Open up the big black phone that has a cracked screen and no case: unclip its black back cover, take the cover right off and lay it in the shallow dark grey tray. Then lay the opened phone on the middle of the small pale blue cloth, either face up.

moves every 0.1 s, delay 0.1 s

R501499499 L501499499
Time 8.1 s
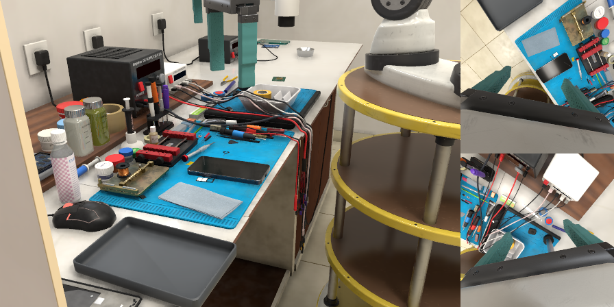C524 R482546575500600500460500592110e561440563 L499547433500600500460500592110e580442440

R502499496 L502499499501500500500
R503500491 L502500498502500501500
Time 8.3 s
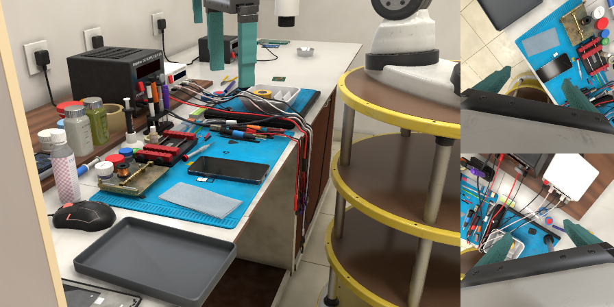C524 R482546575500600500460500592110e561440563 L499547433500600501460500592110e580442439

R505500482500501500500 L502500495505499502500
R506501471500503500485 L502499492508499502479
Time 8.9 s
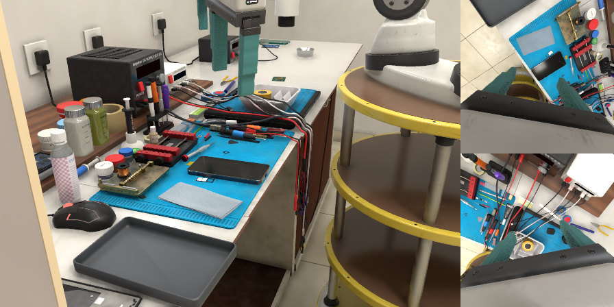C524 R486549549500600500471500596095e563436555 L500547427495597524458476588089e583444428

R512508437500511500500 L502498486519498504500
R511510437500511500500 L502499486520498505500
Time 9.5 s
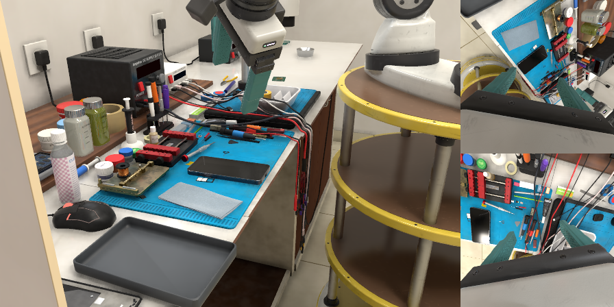C524 R493557508500600501496500600095e556437543 L501546417484577562458438566089e585455407

R511519441500511500500 L502497487519498504500
R510521440499511500500 L502497486520498505500
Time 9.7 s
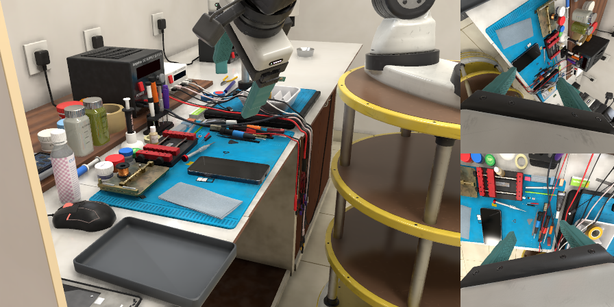C524 R495561495500600501504499600095e551439537 L501545414481567572459428556089e585460401

R510525442499511501500 L502496487520498505500
R511528445499512501500 L502496488519498504500
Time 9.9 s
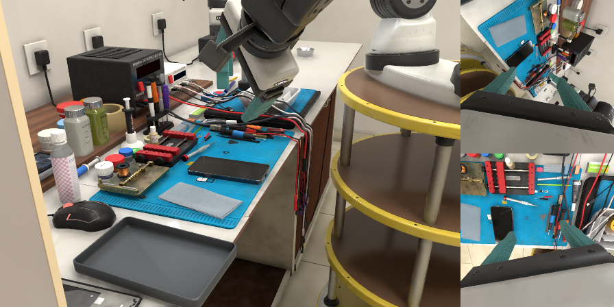C524 R497566482500600501513499599095e546442530 L501545411477554581462419544089e586466394

R510532448499512500500 L502496491519498504500
R508534453499511500500 L501496493519498504500
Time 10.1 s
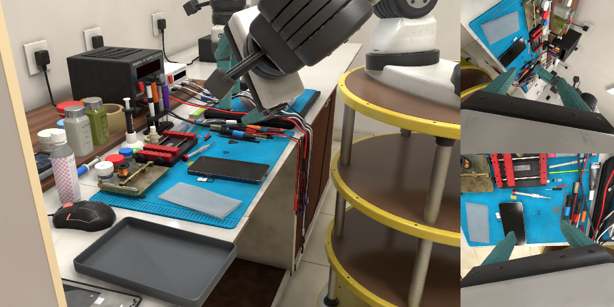C524 R499573470500600500522499598095e541446521 L501544409474542587463412531089e586473389

R507534461500509501500 L500495495519498504500
R506532470500508501500 L501495498518498504500
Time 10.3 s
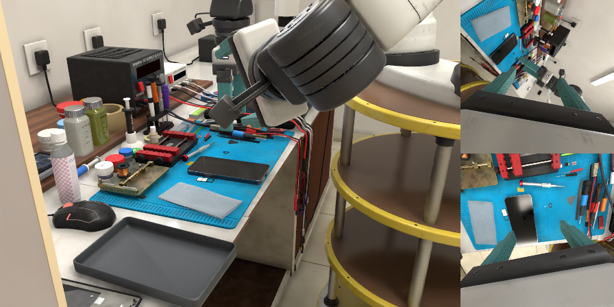C524 R501581461500600501529499596095e538451512 L501543407472528592466408518089e586480384

R505528478499506500500 L501495500515498503500
R503524485499503500500e488518483 L500496501512498503500
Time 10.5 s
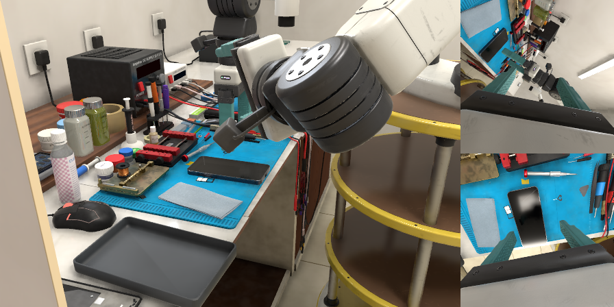C524 R502588456500600501534499594095e535455506 L501542407470517594468406506089e587484381

R502517490e490514489 L500497502509499502500
R501511495 L501498502506499501500
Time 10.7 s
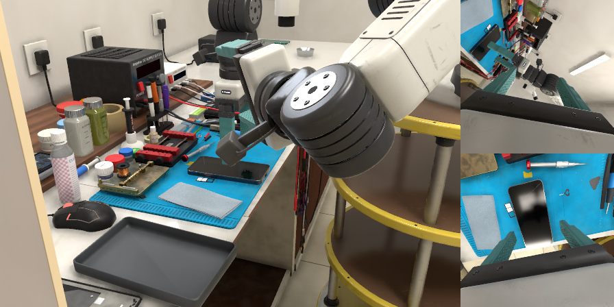C524 R502592453501600501534499594095e533458503 L501542407469509595469405499089e587488380

R501505498
hold
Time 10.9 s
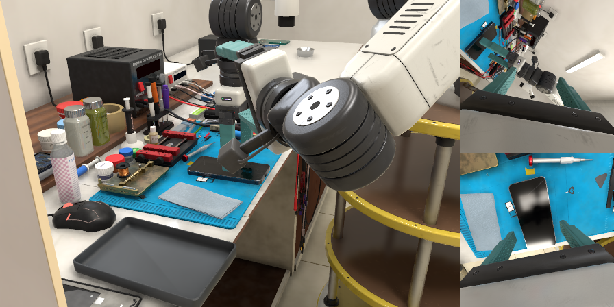C524 R502594452500600500534499594095e533459502 L501541407468507595470405497089e588488379

hold
hold
L501499501
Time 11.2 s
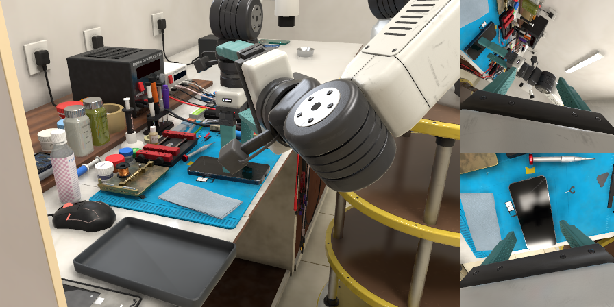C524 R502594452500600500534500594095e533459502 L501541407468507595470405497089e588488379

hold
R501499502 L501498502
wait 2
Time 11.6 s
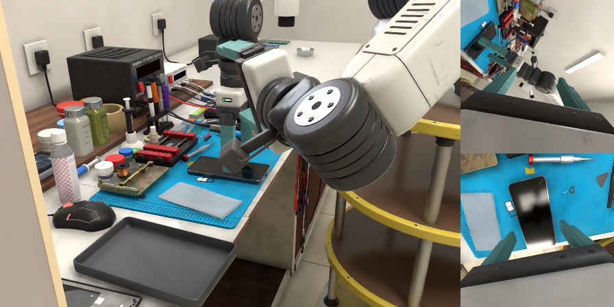C524 R502593453500600500534500594095e533459502 L501541407468507595470405497089e588488379

R501499501500501500500 L501499502
R500500501
R499503502
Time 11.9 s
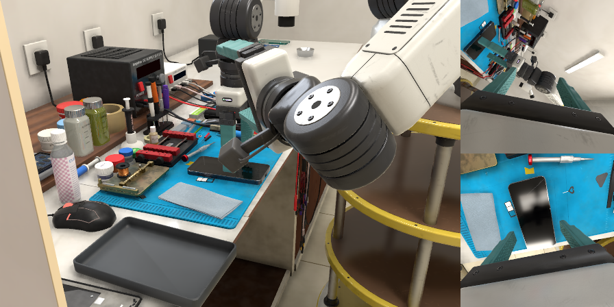C524 R502593453500600500535499594095e533459502 L501541407468507595470405497089e588488379

R499505502
R499505502499501501500
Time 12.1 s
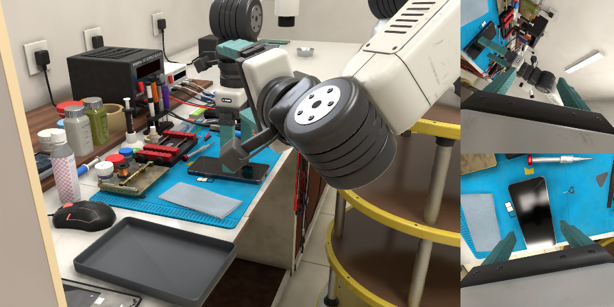C524 R502595453500600501535499594095e532460502 L501541407468507595470405497089e588488379

R499504501
R500504501
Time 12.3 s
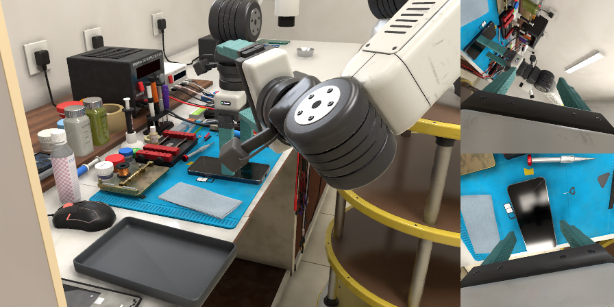C524 R502596453500600500536500593095e532460502 L501541407468507595470405497089e588488379

R500504501
R500504501
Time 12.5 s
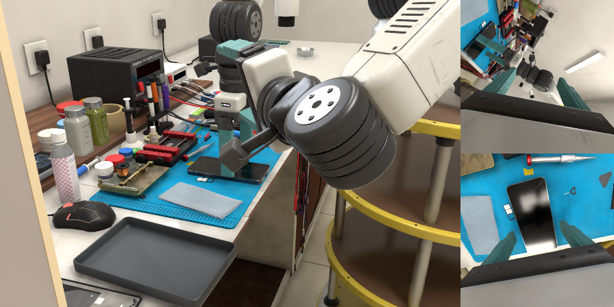C524 R502597453500600500536500593095e532461501 L501541407468507595470405497089e588488379

R500504501
R500505501
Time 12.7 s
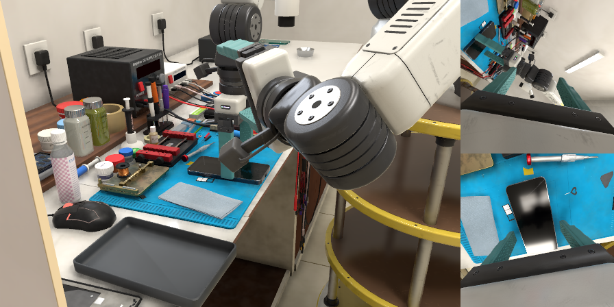C524 R501598453500600500536500593095e531461501 L501541407468507595470405497089e588488379

R501505501
R501505501
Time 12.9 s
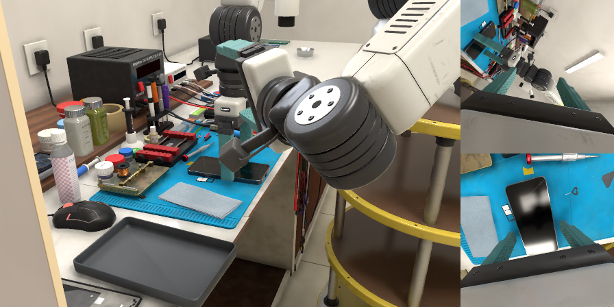C524 R501599453500600500536500593095e531462500 L501541407468507595470405497089e588488379

R500504501
R500504501
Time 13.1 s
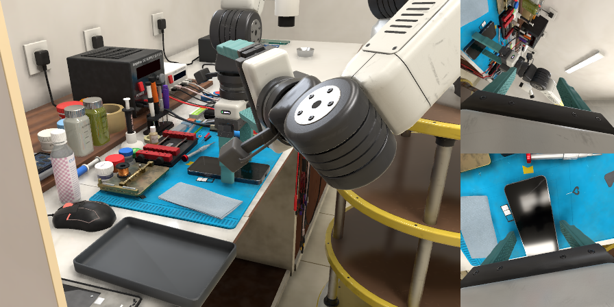C524 R502600453500600500536500593095e531463500 L501541407468507595470405497089e588488379

R501505502
R501505502
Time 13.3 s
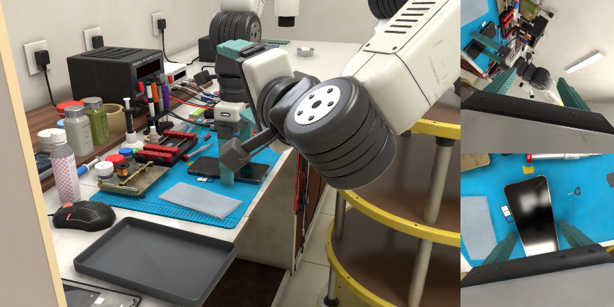C524 R501601453500600500536500593095e530463499 L501541407468507595470405497089e588488379

R501499501
hold
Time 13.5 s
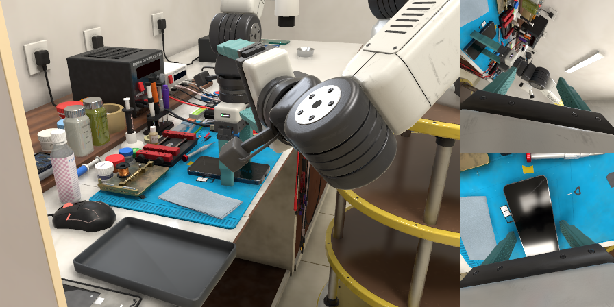C524 R501601453500600500536500593095e530463499 L501541407468507595470405497089e588488379

hold
hold
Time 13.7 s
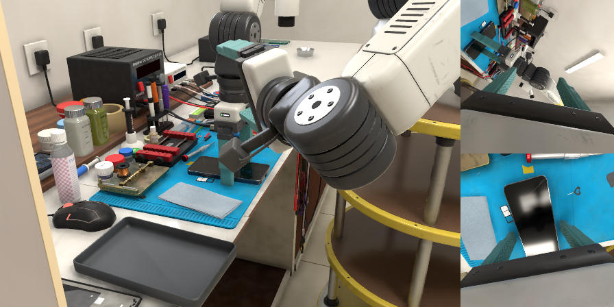C524 R501601453500600500536500593095e531463499 L501541407468507595470405497089e588488379

hold
hold
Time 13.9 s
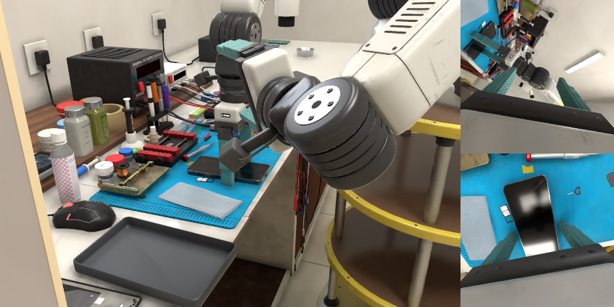C524 R501601453500600500536500593095e531463499 L501541407468507595470405497089e588488379

R500496501
R501494502
R501495502
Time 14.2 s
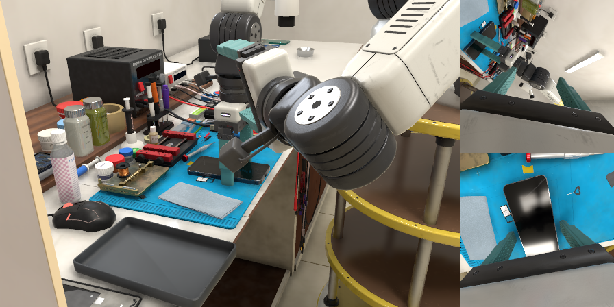C524 R501600453500600500536500593095e531462500 L501541407468507595470405497089e588488379

hold
hold
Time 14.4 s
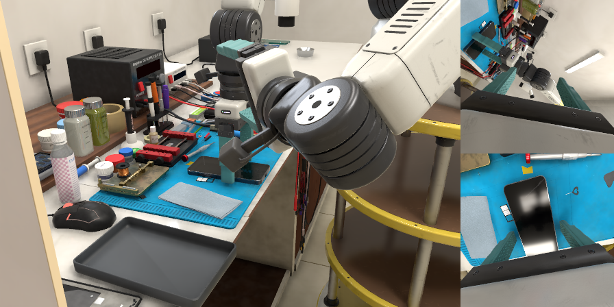C524 R502599453500600500536500593095e531462500 L501541407468507595470405497089e588488379

R500499501500500500460
R500499501500500500460
R501499501500500500460
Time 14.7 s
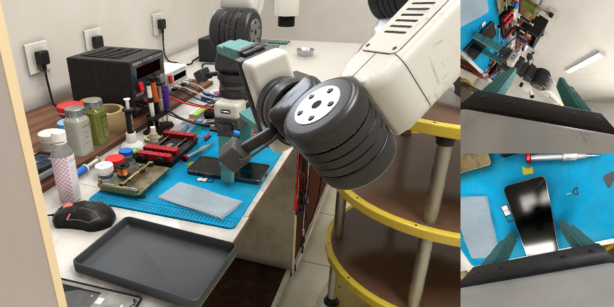C524 R501599453500600500536500593095e531462500 L501541407468507595470405497089e588488379

hold
R500500501500500500460
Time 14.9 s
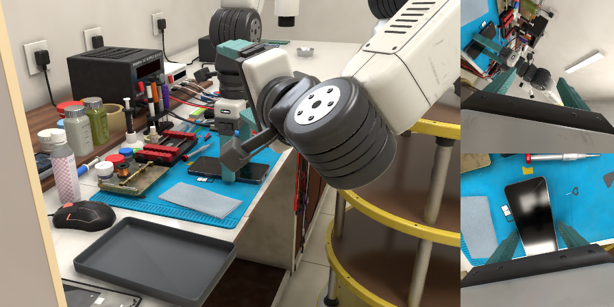C524 R502599453500600500536500593075e531462500 L501541407468507595470405497089e588488379

R500500501500500500490
R500500501500500500490
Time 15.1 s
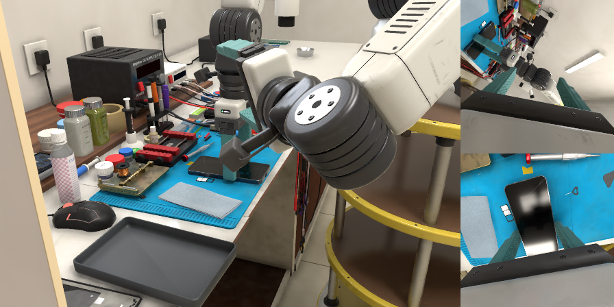C524 R502599453500600500536500593075e531462500 L501541407468507595470405497089e588488379

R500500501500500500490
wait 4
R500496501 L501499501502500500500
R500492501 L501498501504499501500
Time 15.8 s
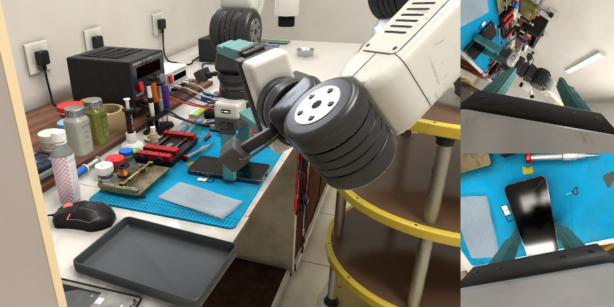C524 R501599453500600500536500593075e531462500 L501541407468506595470405496089e588488379

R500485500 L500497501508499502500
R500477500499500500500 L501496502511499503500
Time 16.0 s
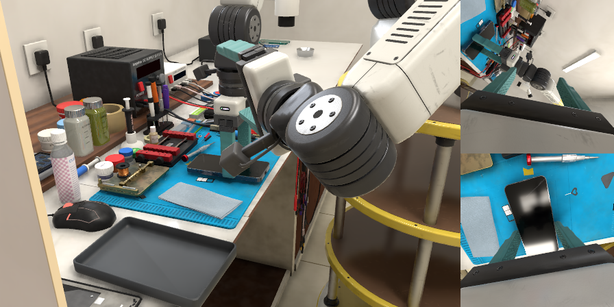C524 R501596453500600500536500593076e532460501 L501540407467500595471405490089e588491378

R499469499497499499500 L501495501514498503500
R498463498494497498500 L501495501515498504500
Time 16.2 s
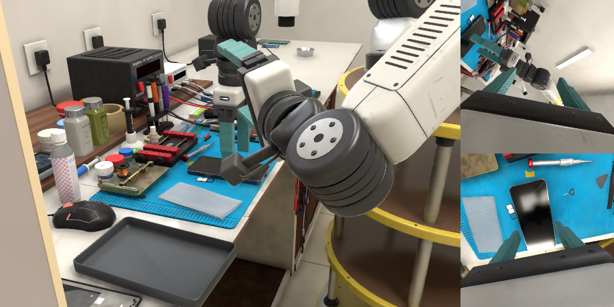C524 R501590453500600498535502594076e534457505 L501540407466490594474406480089e588495376

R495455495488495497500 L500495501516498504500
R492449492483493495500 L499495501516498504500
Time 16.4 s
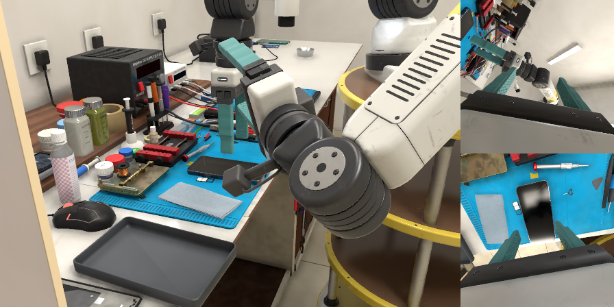C524 R500580451502600490532509594075e535453513 L501539407465478591477408469089e589500375

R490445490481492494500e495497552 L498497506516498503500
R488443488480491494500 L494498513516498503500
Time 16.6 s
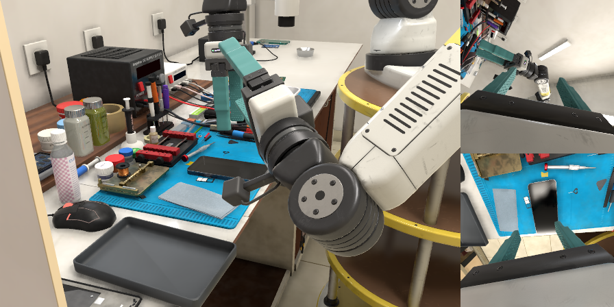C524 R498568449507597477527520594075e535451524 L500538408465466587479412458089e588505373

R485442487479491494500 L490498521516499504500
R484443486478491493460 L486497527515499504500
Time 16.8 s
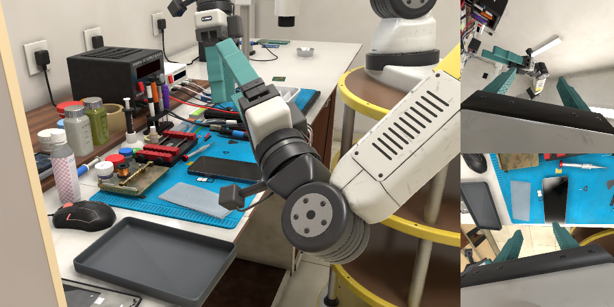C524 R494556446512592464521533592065e534451533 L498538412465455582482417447089e587511373

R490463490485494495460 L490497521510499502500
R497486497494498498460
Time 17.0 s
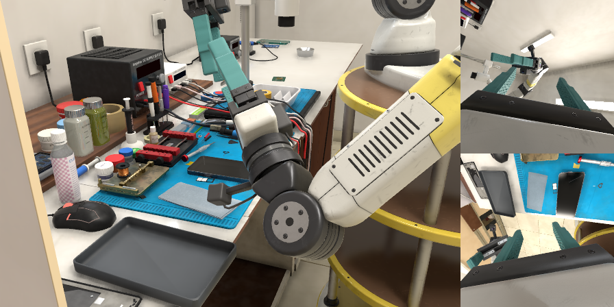C524 R491547444518587454518543588065e533453538 L495537417466447578484422440089e584515374

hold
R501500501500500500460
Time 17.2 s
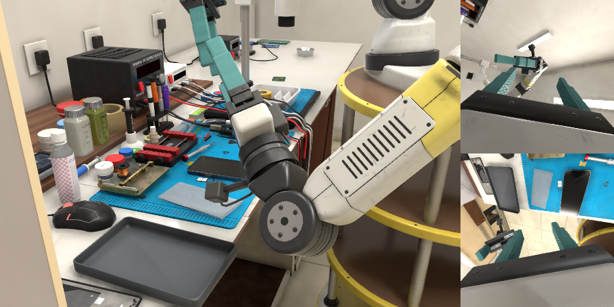C524 R492546443518586453518544588040e533454538 L496537417465447577484422439089e584515374

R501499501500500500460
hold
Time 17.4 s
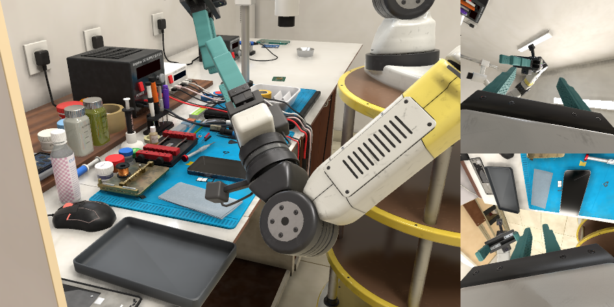C524 R492546444518586453518544588025e533453538 L495537417465447577484422440089e584515374

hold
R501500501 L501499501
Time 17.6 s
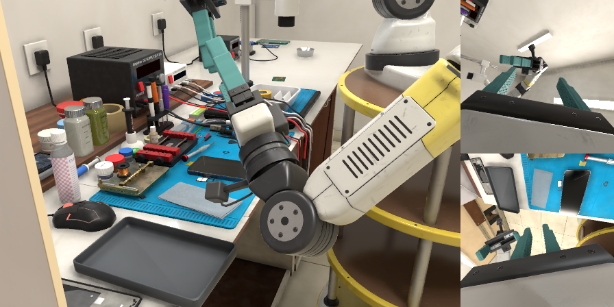C524 R492546444518586453518544588008e533453538 L495537417465447577484422440089e584515374

hold
R502502502501501500540
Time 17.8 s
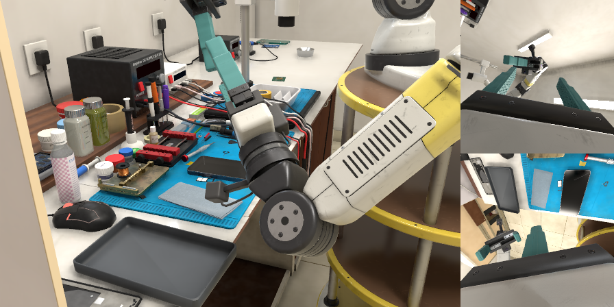C524 R492546444518586453518544588000e533453538 L495537417465447577484422440089e584515374

R506512505505502501540
R510525509510504503540
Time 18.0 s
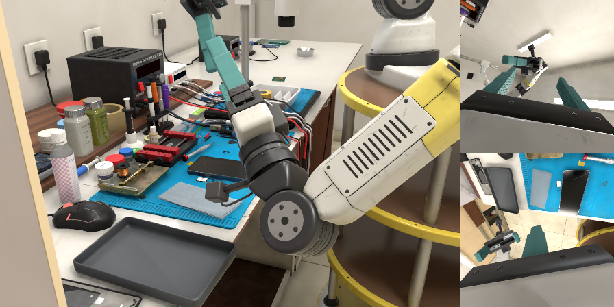C524 R493548445517588455519541589000e533453537 L495537417465447577484422440089e584515374

R514541512515507505540
R516552515519509505540
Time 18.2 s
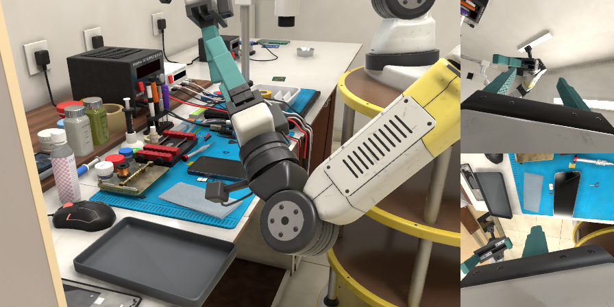C524 R495557447513593464523532592012e535451532 L495537417465447577484422440089e584515374

R515557514520510505540
R511557513520509506540
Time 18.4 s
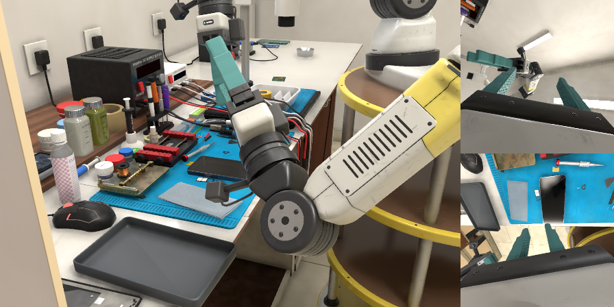C524 R499570450508597478529519594053e535451522 L495537417465447577484422440089e584515374

R508556511519508506540e495516446
R505551508516507505522
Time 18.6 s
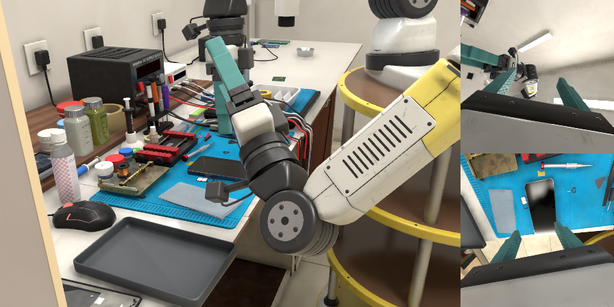C524 R500582452503600491534507594093e535454511 L495537417465447577484422440089e584515374

R503538505509504503500
R501523502
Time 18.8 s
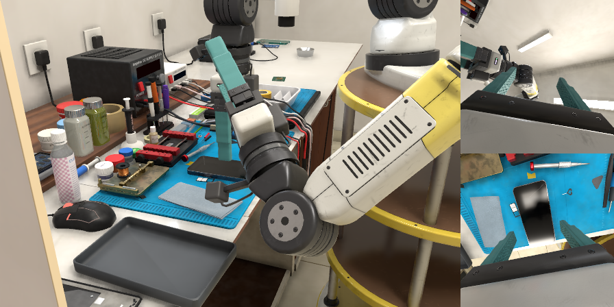C524 R501591453501600499537501593095e533458503 L495537417465447577484422440089e584515374

R500510502501501501500
hold
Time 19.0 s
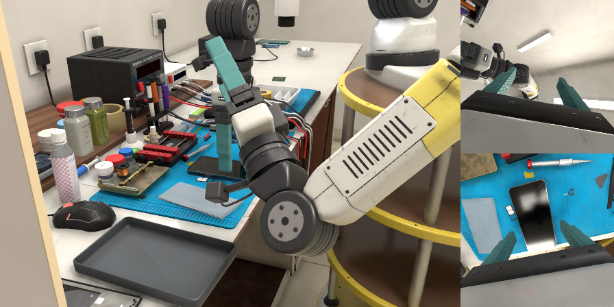C524 R501594453500600500538500593095e533459502 L495537417465447577484422440089e584515374

hold
R501500501
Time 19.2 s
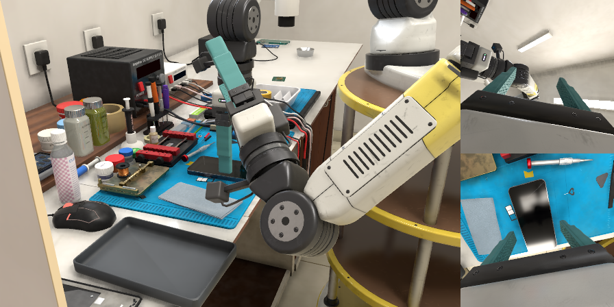C524 R501594453500600500538500593095e533459501 L496537417465447577484422440089e585515374

hold
R501501501
R502503500500499500500
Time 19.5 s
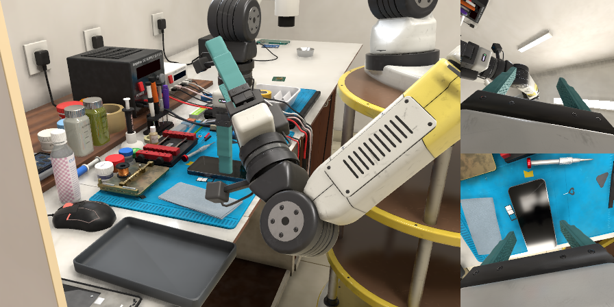C524 R501594453500600500538500593095e533459501 L495537417465447577484422440089e584515374

R502506500
R502508500 L501499501
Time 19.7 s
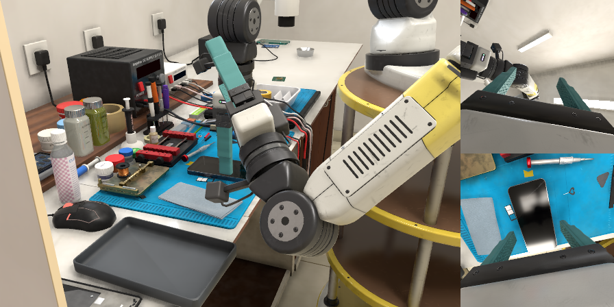C524 R501595453500600500537500593095e533460500 L495537417465447577484422440089e584515374

R501508501
R501507501
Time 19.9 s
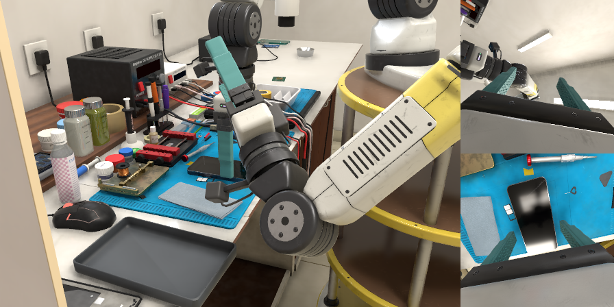C524 R501597453500600500537500593095e532461500 L495537417465447577484422440089e584515374

R501504501
R501502501
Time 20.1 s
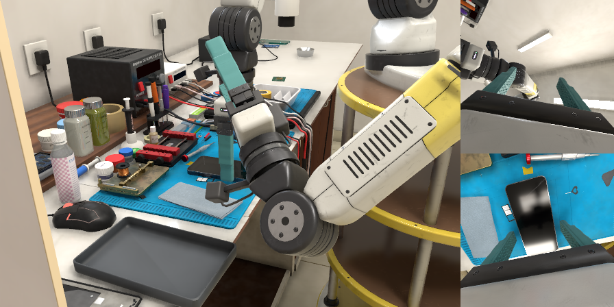C524 R502599453500600500537500593095e532462499 L496537417465447577484422440089e585515374

hold
hold
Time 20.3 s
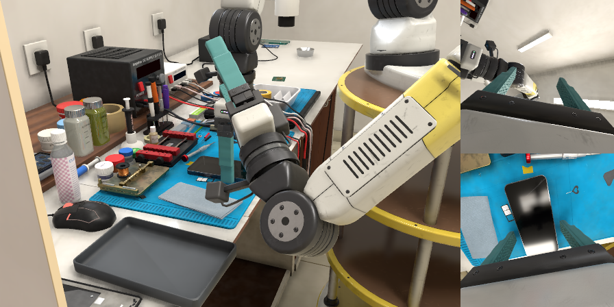C524 R502599453500600500537500593095e532462499 L496537417465447577484422440089e585515374

R500499501500499500460
R500499501500499500460
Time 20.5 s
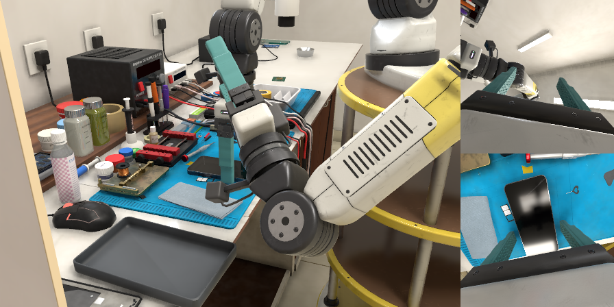C524 R502599453500600500536500593095e532462499 L496537417465447577484422440089e585515374

R501500501499500500460
R501500501499501500460
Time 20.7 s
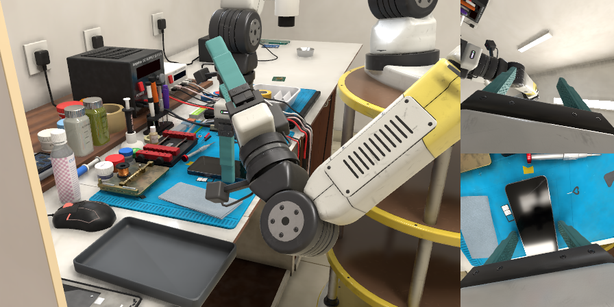C524 R501599453500600500536500593075e532462499 L496537417465447577484422440089e585515374

R501500501500500500490
R501500501500500499490
